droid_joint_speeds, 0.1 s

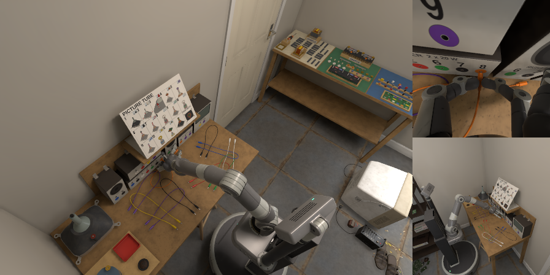R joints -31 32 -25 104 -49 5 147, 783 73 45, 71 -11 -70, -1 -99 14, 3, tips 0 -16 159, 30 126 156, 0 10 162, -30 126 155. Torso joints 532. Camera 117 593 1460, 33 -49 -81, -77 -63 7

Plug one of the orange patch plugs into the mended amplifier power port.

[0.07, 0.02, 0.08, -0.06, 0.01, 0.04, -0.05, 1.00, 0.000, 0.000, 0.000, 0.000, 0.000, 0.000, 0.000, 0.000, 0.000, 0.000, 0.000, 0.000, 0.000]
